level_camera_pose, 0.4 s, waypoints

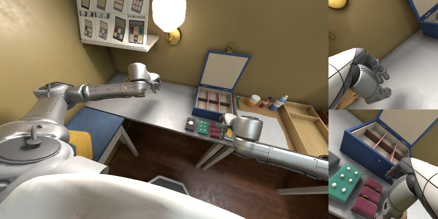R 317 548 306, 1 100 2, 32 -2 95, 73, tips 9 -10 133, 16 111 135, 6 47 80, -11 44 72. L -52 471 541, 4 99 9, -39 10 -92, 17, tips 16 -34 134, 26 -67 136, 7 -67 135, -11 -43 71. Base. Camera 604, 0 78 63, 100 0 0
R579637327501600502532498595073t500500500i500500500m500500500r500500500 L487618385504599509461510408017t500500500i500500500m500500500r500500500 B500500500

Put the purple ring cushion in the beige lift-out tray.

R579644327501600502532498595073i500501500m500501500r501500500 Lt500501500
